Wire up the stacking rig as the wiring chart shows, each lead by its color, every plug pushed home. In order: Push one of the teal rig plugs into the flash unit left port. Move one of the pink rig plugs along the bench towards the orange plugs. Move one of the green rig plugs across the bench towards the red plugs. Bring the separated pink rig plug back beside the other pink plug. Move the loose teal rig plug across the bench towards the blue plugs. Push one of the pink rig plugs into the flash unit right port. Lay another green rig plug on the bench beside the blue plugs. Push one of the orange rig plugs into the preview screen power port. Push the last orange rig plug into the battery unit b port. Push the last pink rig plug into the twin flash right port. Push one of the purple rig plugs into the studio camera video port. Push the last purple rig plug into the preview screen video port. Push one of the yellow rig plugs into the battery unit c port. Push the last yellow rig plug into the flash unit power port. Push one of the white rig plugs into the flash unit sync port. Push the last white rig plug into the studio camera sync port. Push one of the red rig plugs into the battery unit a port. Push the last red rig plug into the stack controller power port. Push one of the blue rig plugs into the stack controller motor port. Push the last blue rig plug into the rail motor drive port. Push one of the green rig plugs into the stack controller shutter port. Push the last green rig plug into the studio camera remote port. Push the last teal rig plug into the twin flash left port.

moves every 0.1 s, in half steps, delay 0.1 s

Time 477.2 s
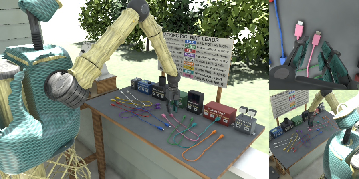C522 R562673574500600499595500532030e508513543

R499518502
R498516499500500500500
R500518500
R499516502
R500508500
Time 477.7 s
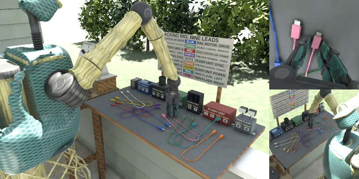C522 R562679574500600500594500533030e510517544

hold
hold
R499500502500500500470
hold
hold
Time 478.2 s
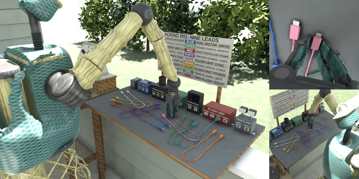C522 R561680574500600500594500533018e510517544

hold
hold
hold
R500478497
R498458493500494500500
R494442476500478500500
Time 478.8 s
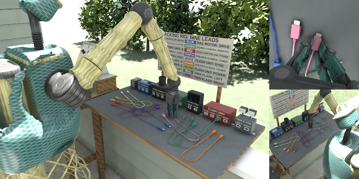C522 R562675574500600500594500535017e509514542

R487442457500460500500
R485450444500444500500e506448420
R480464440499434502500e513458418
R476474439499430502500e514464420
R473480442499428502500e513470424
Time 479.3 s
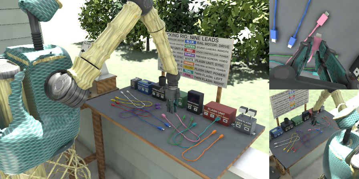C522 R557663559500600501563499577017e510501522

R474484441497428500500e516476424
R480488438497428500500e518482421
R487494436500428500500e521488420
R492500435500428500500
R495502435499426502500
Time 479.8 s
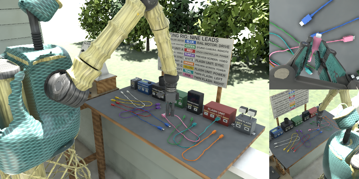C522 R552661542501600501499499600017e515496500

R498502438499426502500
R505506439500428500500
R515508439498428499500e530518410
R524512442498428499500e536528404
R531514445500428500500e534534405
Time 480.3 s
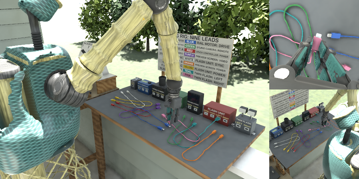C522 R555663525500600500435500576017e523500475

R537516445499428502500e533540404
R540516447498430499500e528546403
R539518449498430499500e526548406
R533524449500434500500
R527534457500446500500
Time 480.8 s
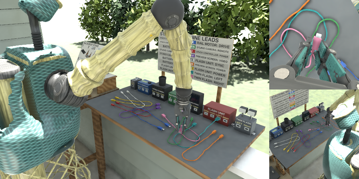C522 R566668511499600500402499519017e532514448

R518542468498462499500
R510536482498478499500
R504528493500490497500
R498520499501496498500e510514504
R497518500e509514502
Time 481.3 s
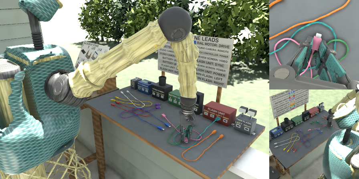C522 R569677506500600500400500499017e536521445

Re506508502
hold
hold
hold
hold
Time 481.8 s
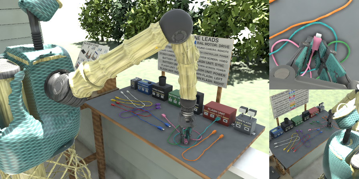C522 R569678506500600500400500499017e537522445

R500500500
hold
hold
hold
R499500502500500500515
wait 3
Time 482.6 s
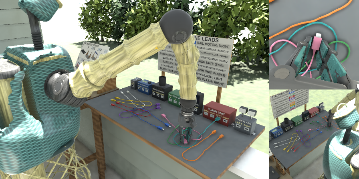C522 R569678506500600500400500499032e537522445

R498494499
R498478499
R499458502500500500503
R499446507500502500500e476476479
R503446515498504499500e479478487
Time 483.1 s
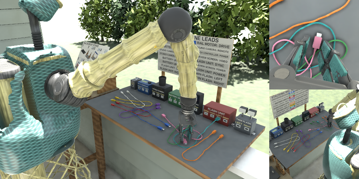C522 R569672506500600501400500499035e533518441

R507462541497508500500e494486519
R514478573499516502500
R519492601500522500500
R523498620500526500500
R522500627500528500500e524514610
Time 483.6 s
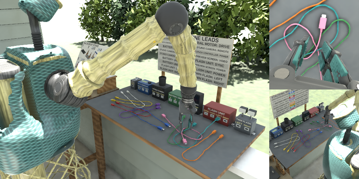C522 R572665524500600500401500513035e535516459

R523504629501528498500
R525506627501528498500
R523506623503526500500
R519506609503522500500
R516508585501518498500e506524569
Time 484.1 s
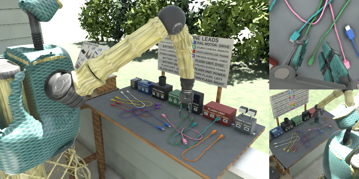C522 R578667558499600499407500538035e539522488

R511510560501512498500
R507512538501506498500
R504506517
R502500504
hold
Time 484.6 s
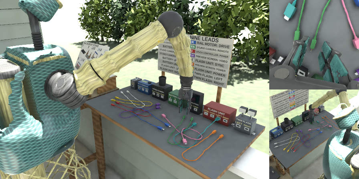C522 R581669570500600499411500545035e540525497

hold
R500516500500500500490
R500530500500498500500
R500532500
R500526500501498498500
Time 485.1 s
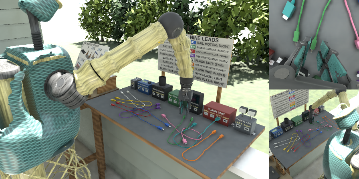C522 R581673570500600500410500544025e541528498

R500518500
R499516502
R499516502
R500516500
R500510500
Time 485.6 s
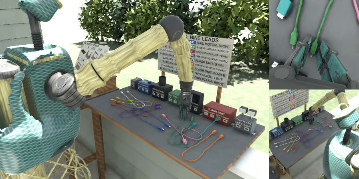C522 R581679570501600500410500543025e542531500

hold
hold
R497498500500500500475
hold
hold
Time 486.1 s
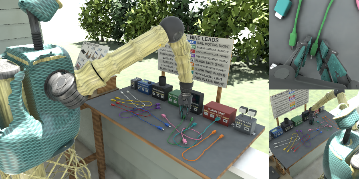C522 R581679570500600500410500543012e542531501

hold
hold
hold
hold
R498478499
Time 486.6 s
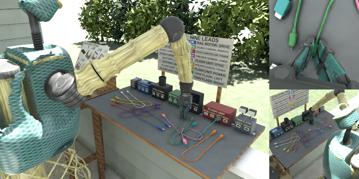C522 R581679570500600500410500543012e542531501

R494452498
R484422491500498500500e482452460
R472402484499496502500e473438445
R460396476499492502500e464430440
R448400471499488502500e459430438
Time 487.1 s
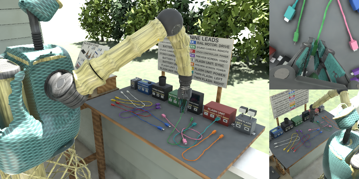C522 R577661567501600501409500541012e536517489

R435406468499482502500e457432434
R427410466499474502500e458438429
R421416466499470502500e457446428
R415424464499468502500e456452425
R409434461499466502500e458460426
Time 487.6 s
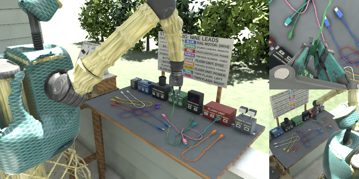C522 R558637558501600501402501521012e523500470

R402446457499466502500e459466428
R396468455499466502500e463474439
R393490455497466503500e469480450
R390506455497466503500e477486462
R389518460499468502500e481488476
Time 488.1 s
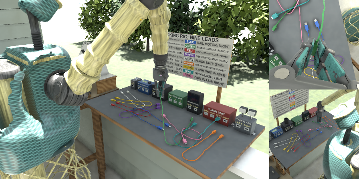C522 R531628547501600501401501489012e513493455

R393536471499474502500e487488509
R397552488499480502500e493488547
R408570508499486502500e501490594
R422580525500492500500e500494635
R432590533502496501500
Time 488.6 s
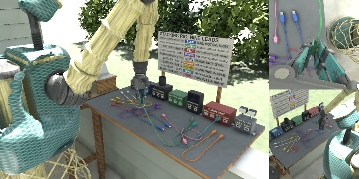C522 R504641543501600500405501470012e511489474

R436594537502496501500e497518672
R448594539502496501500e506538664
R460594540502496501500e495546662
R473586535502496501500e478544650
R481574528e472542630
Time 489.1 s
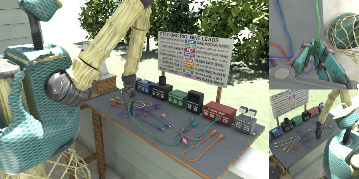C522 R490667553500600500406500466012e508498518

R490552521501498498500e480532591
R497534513e488524553
R499524504e499520528
R500518503e507516517
R500510503
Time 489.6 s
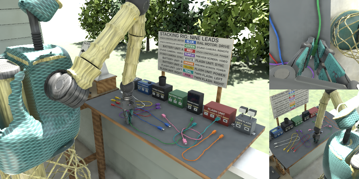C522 R488679557500600500406500465012e506505533

hold
hold
hold
R499500502500500500515
hold
